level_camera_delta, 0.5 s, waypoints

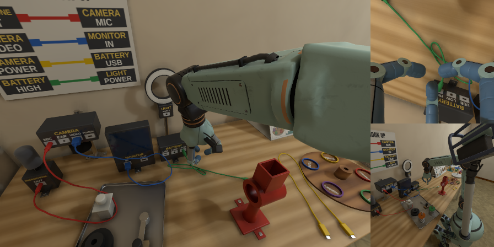R 52 371 362, 19 97 13, -98 19 -1, 21, tips 0 -19 133, 15 9 133, -16 9 133. Base. Camera 487, 0 56 83, 100 0 0

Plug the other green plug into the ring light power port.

R539511499466439481501t500500500i501500499m500500499 B500500500
